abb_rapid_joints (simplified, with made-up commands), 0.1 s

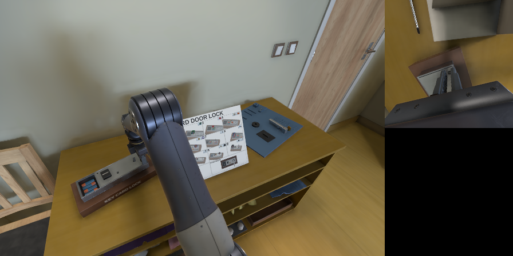R joints 1 50 70 0 60 88, 594 -9 90, 0 0 -100, -100 -2 0, 12. Torso joints 478. Base. Camera 12 106 734, 64 -43 -64, -55 -83 0
MoveAbsJ [1.0,50.0,70.5,0.0,59.6,88.2], v10, fine, tool0;
g_MoveTo 12.0;
Set_torso [478.0];
Set_base [0.0,0.0,0.0];

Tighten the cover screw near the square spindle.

MoveAbsJ [0.9,50.1,70.5,-0.1,59.6,82.8], v10, fine, tool0;
Set_base [0.0,0.2,0.0];
